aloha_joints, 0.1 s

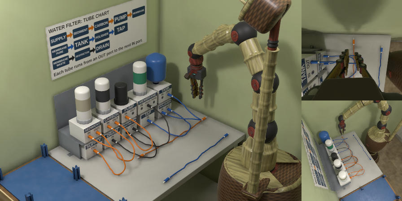R joints 26 6 29 92 -11 50 76, 519 -278 185, -1 -16 -99, -100 8 0, 20. Torso joints 225. Camera -545 1661 1418, 50 -70 -50, -81 -58 0
[0.447, 0.105, 0.509, 1.604, -0.193, 0.873, 1.324, 0.15, 0.225]

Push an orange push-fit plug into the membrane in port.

[0.521, 0.150, 0.530, 1.584, -0.213, 0.823, 1.310, 0.15, 0.225]
